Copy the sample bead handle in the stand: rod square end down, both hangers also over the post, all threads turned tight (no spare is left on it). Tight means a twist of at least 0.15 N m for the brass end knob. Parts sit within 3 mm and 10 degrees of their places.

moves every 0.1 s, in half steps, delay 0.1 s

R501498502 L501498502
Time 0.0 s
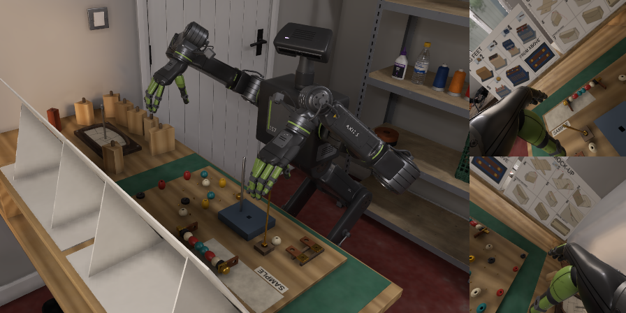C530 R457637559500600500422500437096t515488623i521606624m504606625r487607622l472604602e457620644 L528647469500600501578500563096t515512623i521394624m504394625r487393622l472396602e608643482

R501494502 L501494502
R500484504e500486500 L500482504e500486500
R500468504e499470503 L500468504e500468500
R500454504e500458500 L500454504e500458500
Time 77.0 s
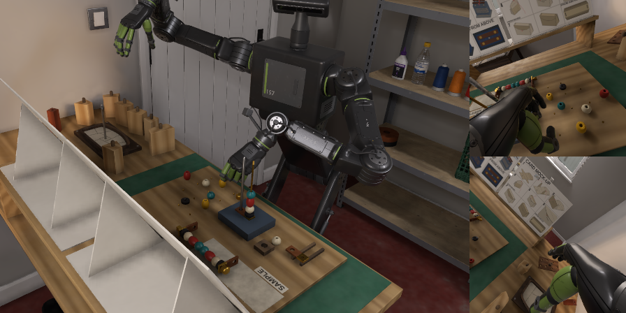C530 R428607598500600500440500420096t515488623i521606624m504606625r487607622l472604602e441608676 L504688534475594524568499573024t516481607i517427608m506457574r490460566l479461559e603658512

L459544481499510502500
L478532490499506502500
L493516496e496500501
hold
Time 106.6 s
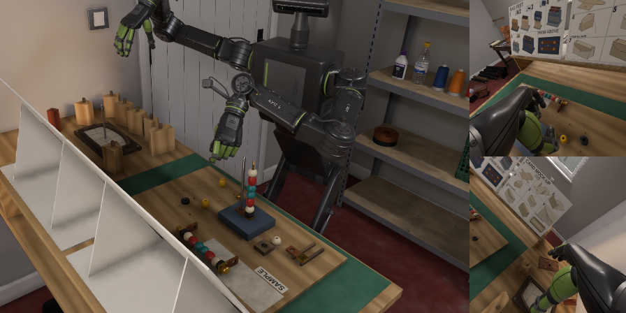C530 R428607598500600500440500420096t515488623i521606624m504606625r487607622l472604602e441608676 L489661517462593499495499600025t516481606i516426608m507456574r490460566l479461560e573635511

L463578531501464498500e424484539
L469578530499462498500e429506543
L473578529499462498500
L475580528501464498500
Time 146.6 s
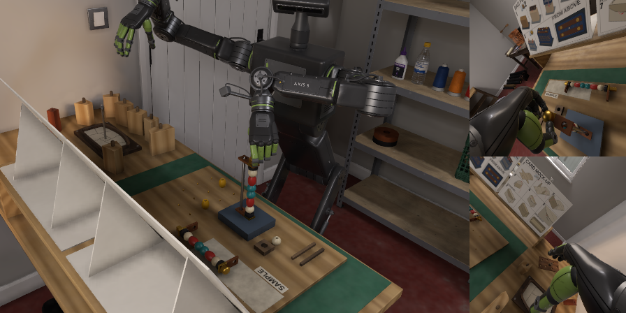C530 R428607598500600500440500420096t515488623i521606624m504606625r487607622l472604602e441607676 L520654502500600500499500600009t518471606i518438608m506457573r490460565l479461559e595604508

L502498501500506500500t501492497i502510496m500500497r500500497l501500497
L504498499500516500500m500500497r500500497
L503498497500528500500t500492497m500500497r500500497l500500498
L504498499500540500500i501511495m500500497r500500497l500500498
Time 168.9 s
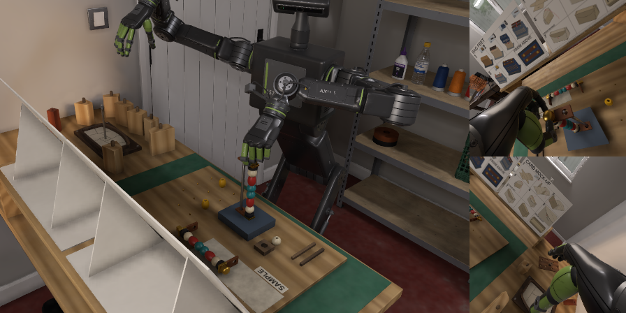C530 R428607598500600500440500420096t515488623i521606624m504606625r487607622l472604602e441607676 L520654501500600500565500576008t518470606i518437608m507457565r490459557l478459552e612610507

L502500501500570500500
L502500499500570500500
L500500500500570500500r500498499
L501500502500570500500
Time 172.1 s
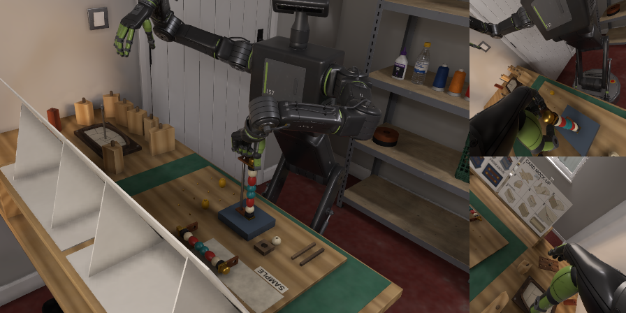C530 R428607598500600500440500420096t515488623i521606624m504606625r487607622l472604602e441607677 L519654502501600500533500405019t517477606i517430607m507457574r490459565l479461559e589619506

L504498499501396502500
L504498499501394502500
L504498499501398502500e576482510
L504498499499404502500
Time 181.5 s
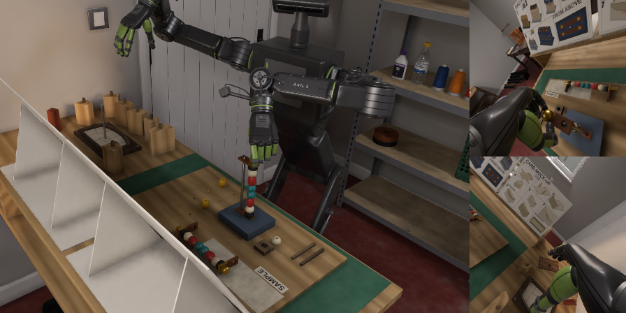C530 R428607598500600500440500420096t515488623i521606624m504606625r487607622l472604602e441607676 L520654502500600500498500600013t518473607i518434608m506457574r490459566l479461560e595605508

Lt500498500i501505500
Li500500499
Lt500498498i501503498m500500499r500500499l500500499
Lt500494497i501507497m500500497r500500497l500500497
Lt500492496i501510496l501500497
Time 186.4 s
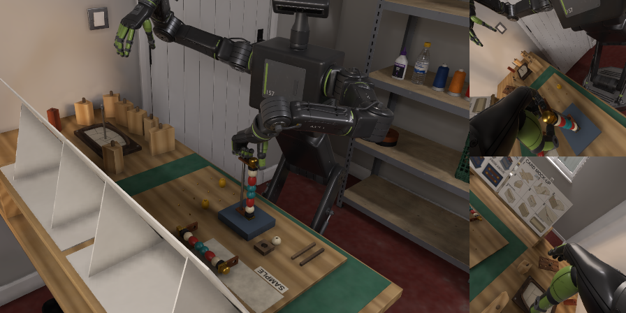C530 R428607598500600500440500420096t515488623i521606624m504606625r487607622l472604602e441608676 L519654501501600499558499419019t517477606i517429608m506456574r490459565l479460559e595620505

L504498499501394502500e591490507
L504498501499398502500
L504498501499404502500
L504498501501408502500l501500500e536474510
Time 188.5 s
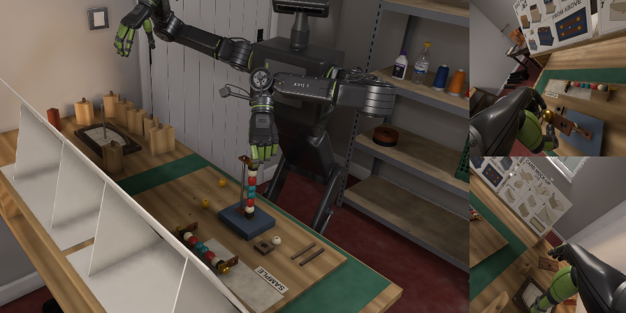C530 R428607598500600500440500420096t515488623i521606624m504606625r487607622l472604602e441607676 L520654502499600500499500600020t517478606i517429608m506456574r490459566l479461560e595605508

L506496500498500528500
L506498500497498532500
L506500500498498536500
L504500501498498536500
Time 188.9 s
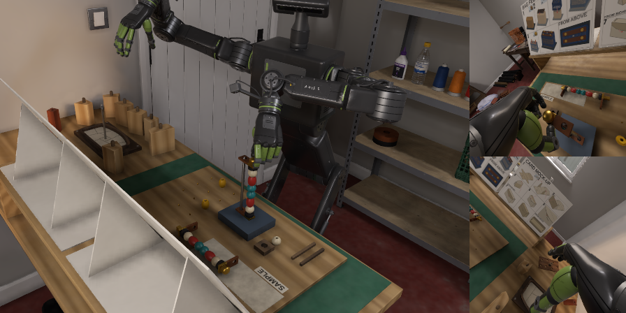C530 R428607598500600500440500420096t515488623i521606624m504606625r487607622l472604602e441607676 L520654502480598499497501600022t517479606i517427608m506456574r490459566l479461560e603608507

L504500501498498536500
L504502501498498536500
L504502501498498536500
L504500501498498536500
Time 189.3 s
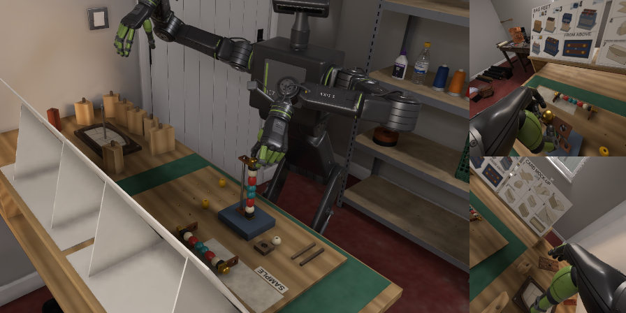C530 R428607598500600500440500420096t515488623i521606624m504606625r487607622l472604602e441607676 L519654502455589497495501600022t517479606i517427608m506456574r490459566l479461560e613614507

L504502501498498536500
L504502501498498538500
L502502501498498538500
L502502501498496536500e531526508
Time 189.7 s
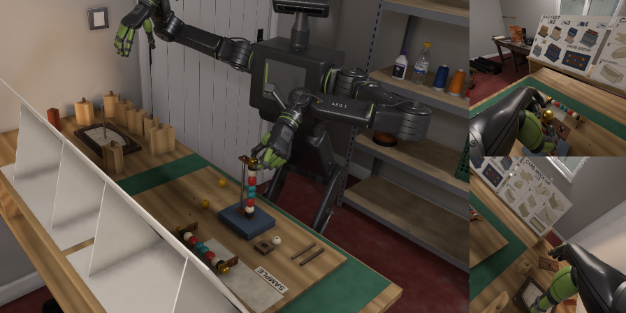C530 R428607598500600500440500420096t515488623i521606624m504606625r487607622l472604602e441607676 L519654502433574494493501600022t517479606i517427608m506456574r490459566l479461560e622621508

L502502501498496536500
L502502501497498534500
L504502501497498532500
L505500503498500523500
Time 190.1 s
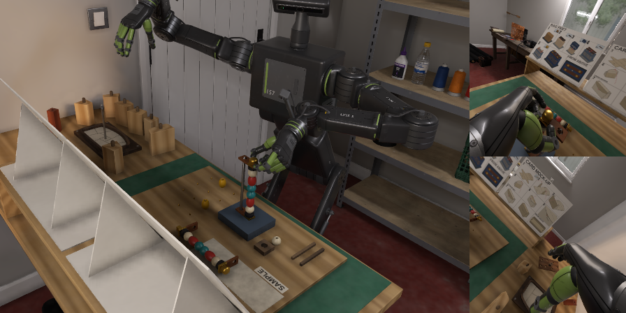C530 R428607598500600500440500420096t515488623i521606624m504606625r487607622l472604602e441607676 L518654501416554492490500600022t517479606i517427608m506456574r490459566l479461560e629627510

L503500503500500515500
L502500501500500508500
hold
hold
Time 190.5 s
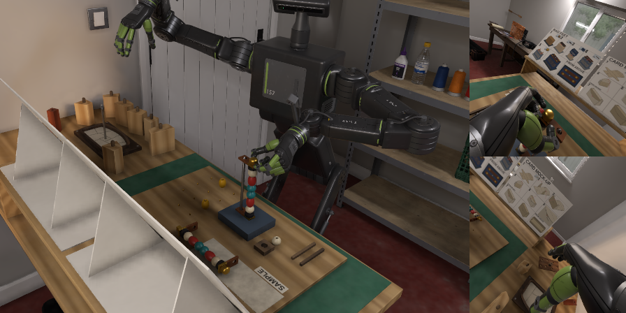C530 R428607598500600500440500420096t515488623i521606624m504606625r487607622l472604602e441607676 L518654502410543491490500600022t517479606i517427608m506456574r490459566l479461560e631630511

Lt499501500
Lt500495500i500505500
hold
Li500505500
Li501505500
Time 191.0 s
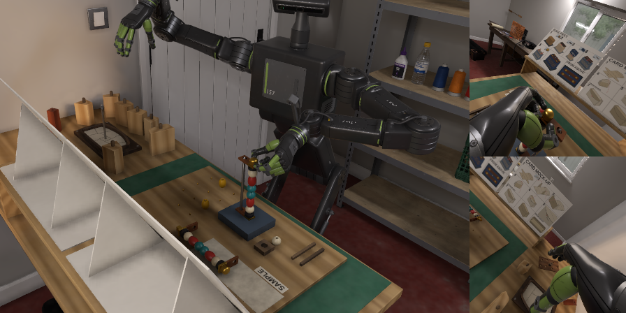C530 R428607598500600500440500420096t515488623i521606624m504606625r487607622l472604602e441607676 L518654502410543491490500600016t517475606i517431608m506456574r490459566l479461560e631630511

Li501505500
Lt500498500i500500499
L501498502t500497500i500498500
Lt500496500
Lt500496500
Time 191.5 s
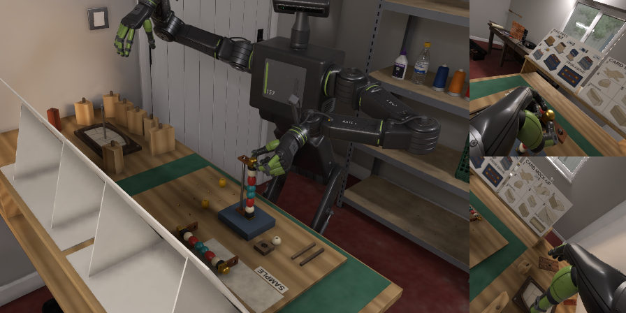C530 R428607598500600500440500420096t515488623i521606624m504606625r487607622l472604602e441607676 L518654502410543491490500600013t518472606i517433607m506456574r490459566l479461560e631630511

hold
Lt500497500
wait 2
Lt500497497i501507497m500500499r500500499l500500499
Lt501492495i502512495m500500497r500500497l500500497
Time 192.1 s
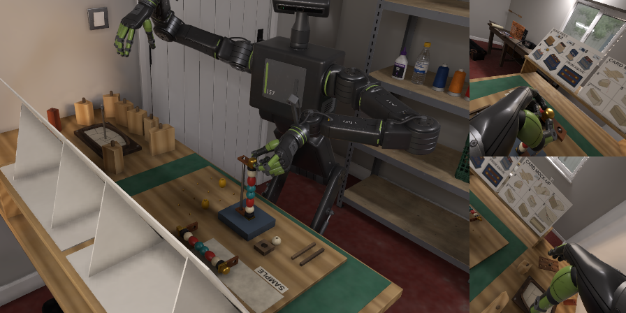C530 R428607598500600500440500420096t515488623i521606624m504606625r487607622l472604602e441607676 L518654502410543491490500600008t518467606i518432608m506456574r490459566l479461560e631630511

Ll501500497
Lt500490496m500500497r500500497l501499497
L502496501498504501500i501510496m500500497r500500497l501499497
L502496499498508501500t500489495i501511495m500500497
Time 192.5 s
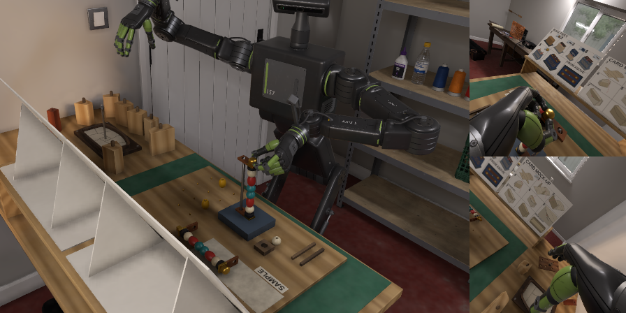C530 R428607598500600500440500420096t515488623i521606624m504606625r487607622l472604602e441607676 L518654502410543491490500600007t518468606i518434607m507456570r490459562l479460556e631630511

L501498498500516500500t501488494i502512495m500500497r500499497l500500498
L501498498500524500500m500500497l500500498
L504498499500530500500t501487493m500500497r500499497l500500498
L504498499499532498500t500486492i502513494m500500497l500499498
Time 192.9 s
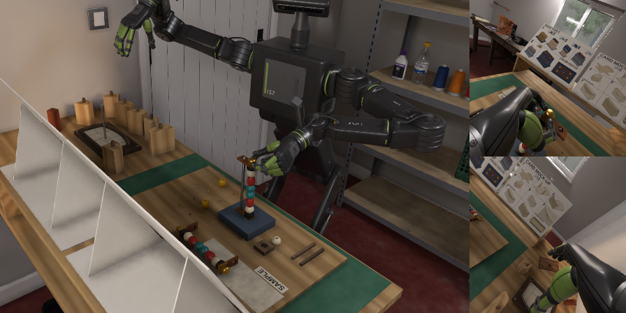C530 R428607598500600500440500420096t515488623i521606624m504606625r487607622l472604602e441607676 L518654502410543504504500600007t519468607i518435607m507456566r490459559l479460553e636630513

L502498499499534498500t500484491i502514493r500499498
L502498499500534500500i502515493m500499498l500499499
L502500499500532500500r500499499l500499499e514480506
L502500499500532500500t501482490i503516492
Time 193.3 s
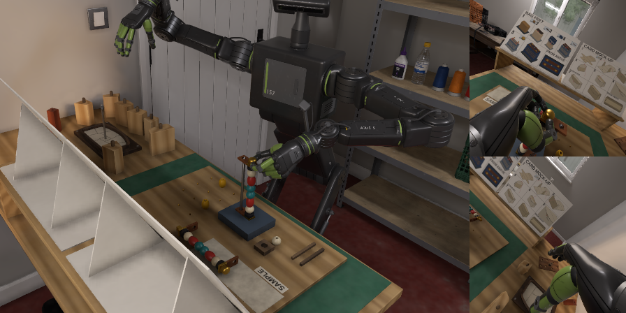C530 R429607598500600500440500420096t515488623i521606624m504606625r487607622l472604602e441607676 L518654502414544525528500596007t519468607i517435607m507455563r490458557l478459551e642627516

L500500500502532499500t501481489i503518491
L501500502502528499500t502479487i504519490
L501500502500522500500t502477485i505521488
L502498501498514499500t502476484
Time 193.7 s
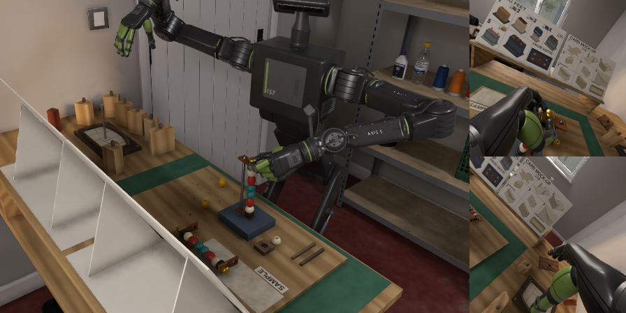C530 R429607598500600500440500420096t515488623i521606624m504606625r487607622l472604602e441607676 L519654502421543543548500588008t519468607i518435607m507455563r490457556l478458551e642620516

L502498499
hold
hold
hold
hold
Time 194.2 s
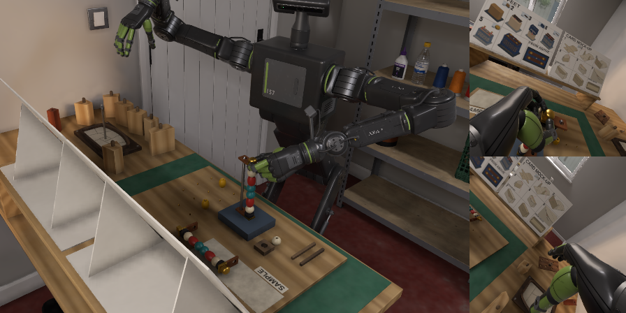C530 R429607598500600500440500420096t515488623i521606624m504606625r487607622l472604602e441607677 L519653502423544546551501586007t519468607i517435607m507455563r490457556l478458551e640613516

hold
L499498504
hold
L499498504
hold
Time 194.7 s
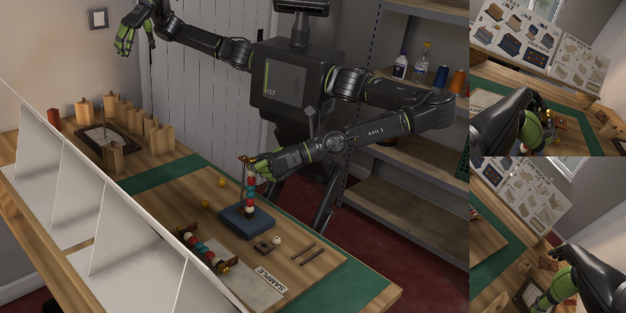C530 R429607598500600500440500420096t515488623i521606624m504606625r487607622l472604602e441607677 L519653502423544546551501586007t519468607i517435607m507455563r490457556l478458551e640613516

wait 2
Lt500487493i502512495
Lt500501500i500501500
Lt500502500i500498500
Lt500505501i499496500
Lt499509500i499492500m500501503r500501502l500501501
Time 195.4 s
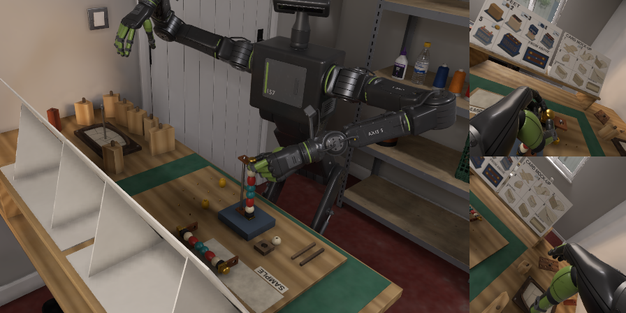C530 R429606598500600500440500420096t515488623i521606624m504606625r487607622l472604602e441607676 L519653502423544546551501586009t519469607i517435608m507455563r490457556l478458551e640613516

Li499493500m500501507r500501504l501503503
Lt499505499i500497500m500502507l501502505
Lt499502499m500500506r500501506
L501498504501498502500i500501500m500500504l500500502
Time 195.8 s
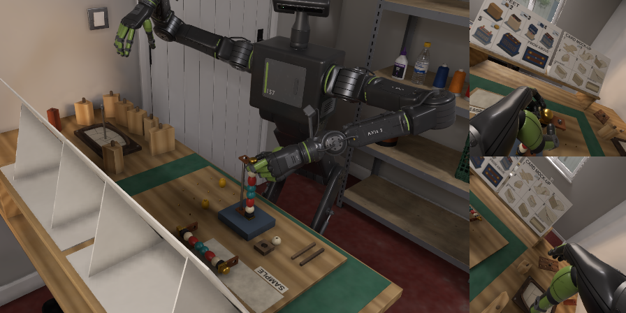C530 R428607598500600500440500420096t515488623i521606624m504606625r487607622l472604602e441607677 L518653503423544546552501586020t518477607i517427608m507457569r490458560l479461554e640613516

L499498504501494502500m500500503r500501505l500500502
L503500503502488499500r500500502
L504498501500480500500m500500501r500500502l500500502
L502498499500472500500m500499501
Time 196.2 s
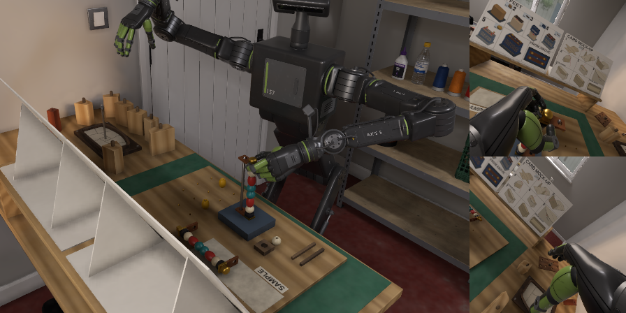C530 R428607598500600500440500420096t515488623i521606624m504606625r487607622l472604602e441607677 L518654503421543543548500588020t517478606i517428608m507457573r490460565l479461557e641620516

L500496500500468500500l500500502
L501494502499466502500
L499496504499466502500
L499498504501466502500
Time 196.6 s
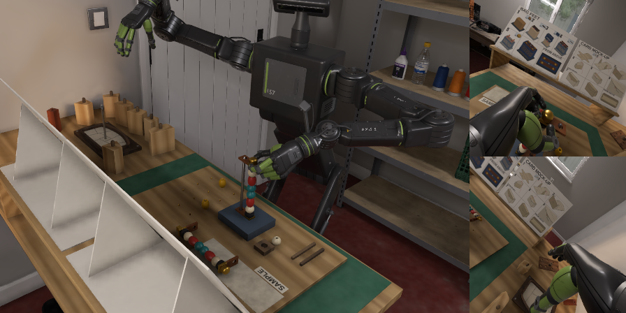C530 R429606598500600500440500420096t515488623i521606624m504606625r487607622l472604602e441607677 L518654502414544524527500596021t517478606i517428608m507456574r490460566l478461559e642628516

L499498504501468502500
L499498504500470500500m499501500
L498498507500470500500
L498500507500476500500
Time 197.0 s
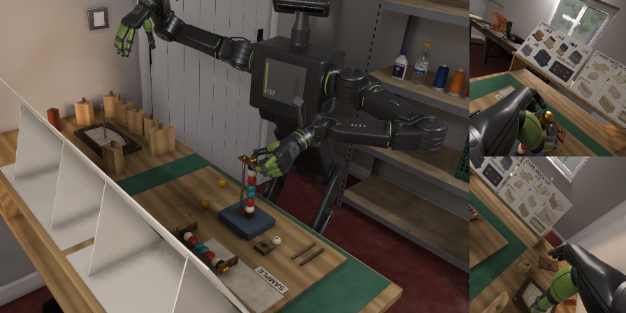C530 R429607598500600500440500420096t515488623i521606624m504606625r487607622l472604602e441607676 L518653502410543503503500600021t517478606i517428608m506456574r490460566l478461559e636632514

L497500505500484500500
L499500502500490500500
hold
L502500501m501500500
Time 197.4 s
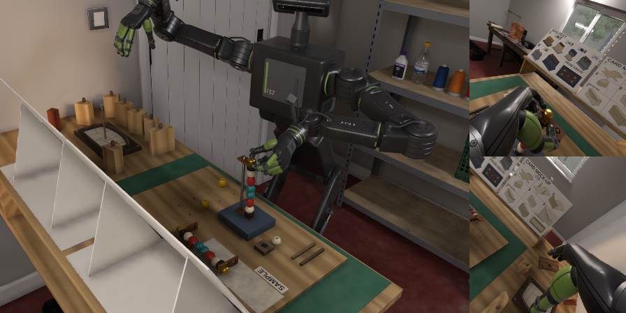C530 R428607598500600500440500420096t515488623i521606624m504606625r487607622l472604602e441607676 L517653502410543491490500599020t517478606i517428608m506457574r490460566l478461559e630634511

hold
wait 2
Lm500500501
L502498499
hold
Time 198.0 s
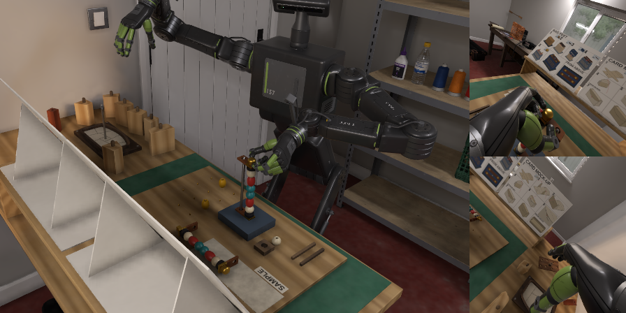C530 R428607598500600500440500420096t515488623i521606624m504606625r487607622l472604602e441607676 L517654502410543490489500599020t517478606i517428608m507457574r490460566l478461559e630634511

Lm500499500
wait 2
L502500499t500495500i500505500
hold
L500498500i500505500
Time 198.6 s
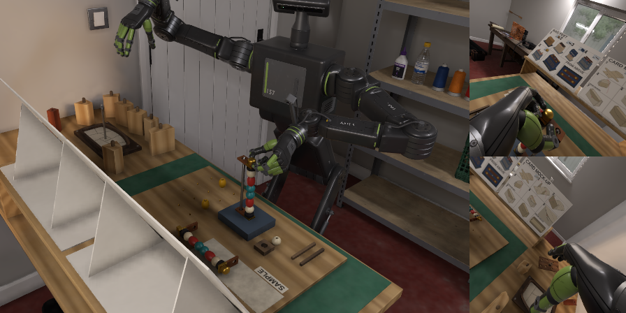C530 R428607598500600500440500420096t515488623i521606624m504606625r487607622l472604602e441607676 L517654501410543490489500599017t517476606i517431608m507456574r490460566l478461559e630634511

L500498500t500498500i501505500
Li501505500
Lt500498500i500499500
L501498502500504500500t500497500i499498500
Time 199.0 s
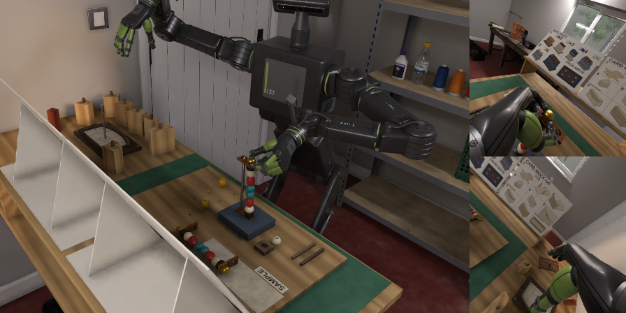C530 R428607598500600500440500420096t515488623i521606624m504606625r487607622l472604602e441607676 L517654501410543490489500599012t517473606i518436608m507456574r490460566l478461559e630634511

L502498501500510500500t500496500
L504498499500518500500t500496500
L504498499500524500500t500497500
L504498499500528500500
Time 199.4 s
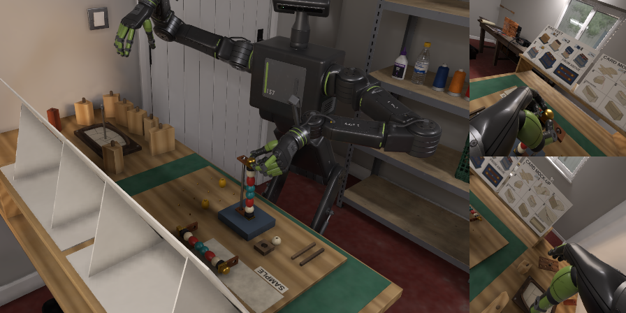C530 R428607598500600500440500420096t515488623i521606624m504606625r487607622l472604602e441607676 L517654502410543499499500600009t518469607i517433608m507456574r490460566l478461559e633633512

L504498499500532500500t501494496i502509496m500501499r500500498l501500499
L504498499499534498500t502485491i504517491m500500497r500500497l501500497
L504498501499534498500t502484491i504518491m500500497
L504496501500534500500i502516492m500500497r500500497l501500497e517476508
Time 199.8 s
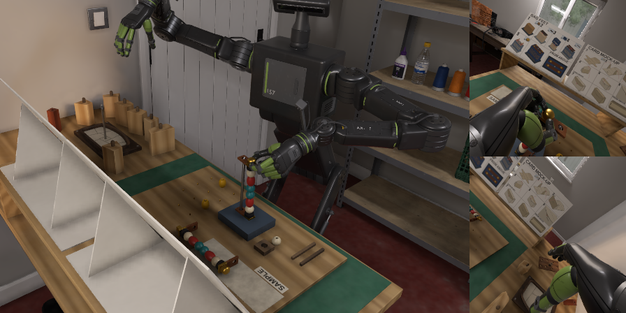C530 R428607598500600500440500420096t515488623i521606624m504606625r487607622l472604602e441607676 L518654502413544520522500597007t519468606i520435607m507456572r490460564l479461557e640630516

L504496501498534501500t500481489i499518489m500500497r500500497
L503498503498532501500t501479487i499520488m500500497l500500498
L503496503500528500500t501478486i499521487m500500497r500500497l500500498
L503498503500520500500m500500497l500500498
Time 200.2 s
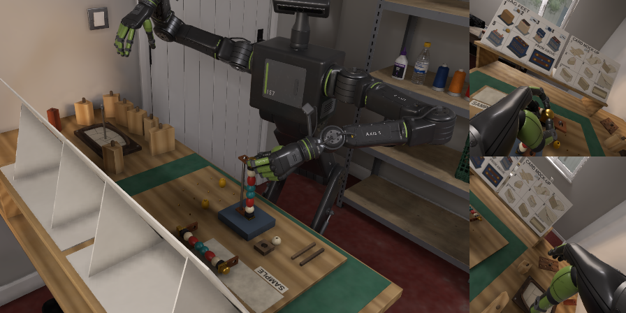C530 R429606598500600500440500420096t515488623i521606624m504606625r487607622l472604602e441607676 L518653503419543540545500589007t518468607i522435608m507456568r491460561l479461555e643625517

L502500501498512501500t504478485i502521487m500500497r499500497l500499498
L502500501
Lm500499497r500499498l500499499
hold
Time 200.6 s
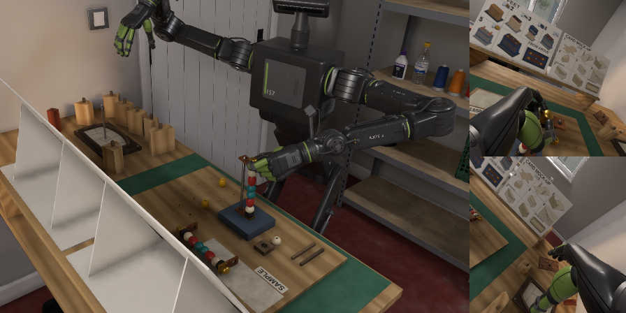C530 R428607598500600500440500420096t515488623i521606624m504606625r487607622l472604602e441607676 L519653502422543546551501586007t518468607i519436607m507456565r490460558l479460552e641619516

hold
Lt502488493i501511495
Lt499500500i500501500m500501501r500501500
Lt500502500i500498500
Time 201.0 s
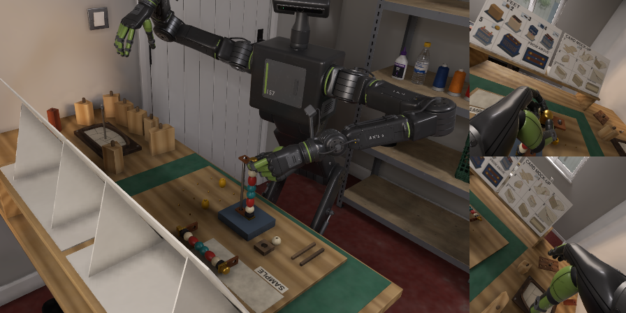C530 R428607598500600500440500420096t515488623i521606624m504606625r487607622l472604602e441607676 L519653503422543546551501586008t518468607i518436607m507455563r490459557l479460552e641619516

Lt500504501i500496500
Lt500507500i500494500m500500503r500500502l500500502
Li499495500m500500506r500500504
Li499499500m500500506r500501504l500501505
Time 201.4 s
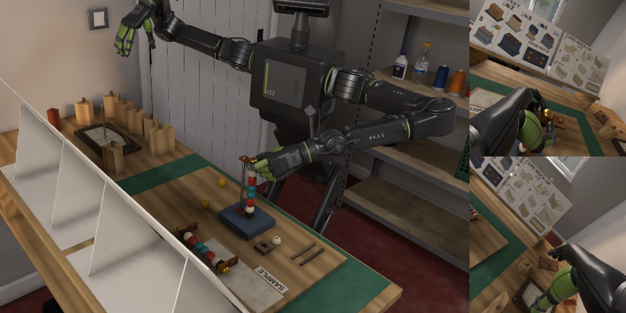C530 R429607598500600500440500420096t515488623i521606624m504606625r487607622l472604602e441607676 L519653503422543546551501586016t517474608i518430607m507456566r491460559l478460553e641619516

Lt500501499m500500506r499499504
L501498502m500500504r499499503l500500503
L501500502500496500500m500500503r500499503l500500502
L501500504500488500500r500500502
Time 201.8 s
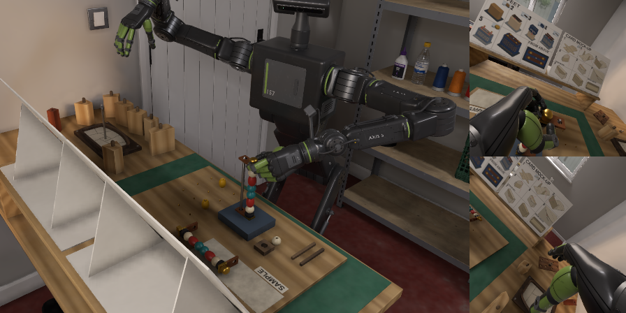C530 R428607598500600500440500420096t515488623i521606624m504606625r487607622l472604602e441607676 L518653503422543546551501586017t517476607i517430607m507456573r490459563l478460557e641619516

L502498501500478500500r500500502
L504496499500470500500l501500501
L502496499501468502500
L501496502501466502500
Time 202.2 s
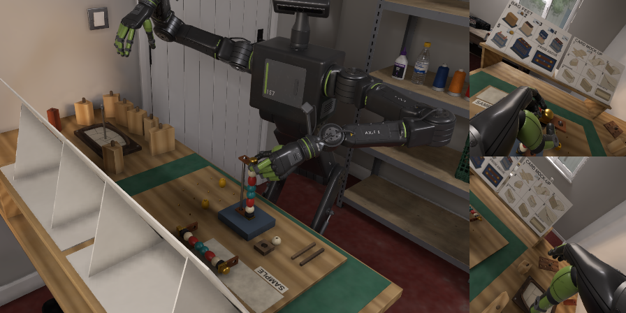C530 R429606598500600500440500420096t515488623i521606624m504606625r487607622l472604602e441607676 L519654502416544532536500593017t517476607i517430607m507456574r490459566l479461559e643627517

L501498502501466502500
L501498504499466502500
L499498504501468502500
L499498504500470500500
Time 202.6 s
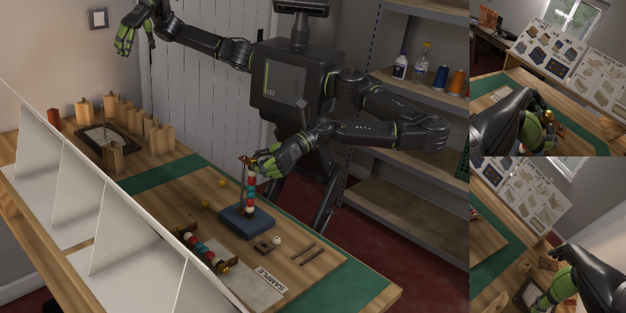C530 R428607598500600500440500420096t515488623i521606624m504606625r487607622l472604602e441607676 L518654502410543510512500599017t517476607i517430607m507456574r490459566l479460559e640632516

L501498502500470500500m499500501e463508481
L501498502500476500500
L501498502500484500500
L501500504500490500500
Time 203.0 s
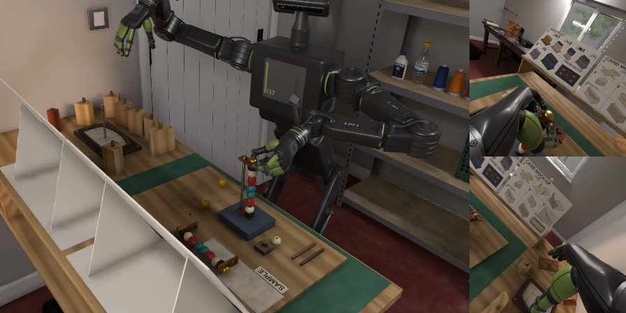C530 R428607598500600500440500420096t515488623i521606624m504606625r487607622l472604602e441607676 L518654501410543493493500600017t517476607i517430607m506456574r490459566l479460559e633634512

hold
hold
hold
Lt500495500i500504501
hold
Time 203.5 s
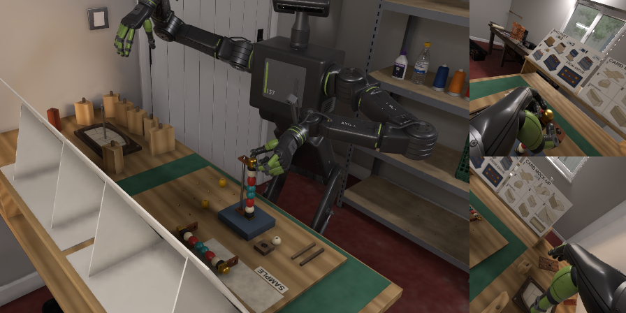C530 R428607598500600500440500420096t515488623i521606624m504606625r487607622l472604602e441607677 L518654502410543490489500599017t517476607i517431607m506456574r490459566l479460559e631635511

L500498500i500505500
Lt500498500i501506500
hold
Lt500502500i500501500
